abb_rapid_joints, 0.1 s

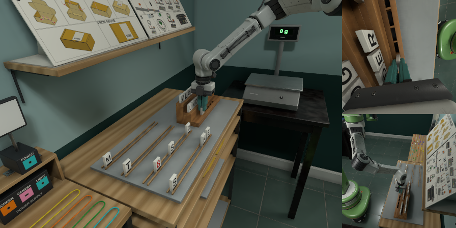R joints 75 88 -128 108 74 -55 -44, 720 -263 66, 0 0 -100, -99 12 0, 9. Torso joints 547. Base. Camera 511 656 520, 33 -83 -46, -94 -35 -4
MoveAbsJ [75.1,87.6,-128.4,108.0,73.7,-54.7,-44.1], vmax, fine, tool0;
g_MoveTo 8.9;
Set_torso [547.3];
Set_base [0.0,0.0,0.0];

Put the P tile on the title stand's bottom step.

MoveAbsJ [75.2,87.6,-128.5,108.1,73.6,-54.7,-44.1], vmax, fine, tool0;
g_MoveTo 23.9;
